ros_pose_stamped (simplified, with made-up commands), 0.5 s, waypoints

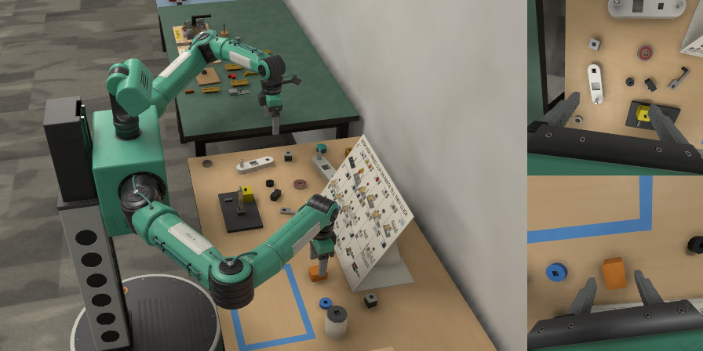R 550 -372 54, -1 0 -100, -7 100 0, 61. L 533 157 229, 0 0 -100, 0 -100 0, 110. Base. Camera 130 -1579 1325, 17 78 -60, 98 -22 -1
right_pose: {position: {x: 0.5497, y: -0.3718, z: 0.0540}, orientation: {x: 0.035, y: -0.999, z: -0.002, w: 0.004}}
right_gripper: {position: 0.0608}
left_pose: {position: {x: 0.5328, y: 0.1568, z: 0.2289}, orientation: {x: -1.000, y: 0.000, z: 0.001, w: 0.000}}
left_gripper: {position: 0.1100}
base: {forward: 0.0000, left: 0.0000, turn_left: 0.000}

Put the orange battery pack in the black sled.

right_pose: {position: {x: 0.5509, y: -0.3758, z: 0.0533}, orientation: {x: 0.035, y: -0.999, z: -0.001, w: 0.003}}
left_pose: {position: {x: 0.5325, y: 0.1568, z: 0.2289}, orientation: {x: -1.000, y: 0.000, z: 0.001, w: 0.000}}
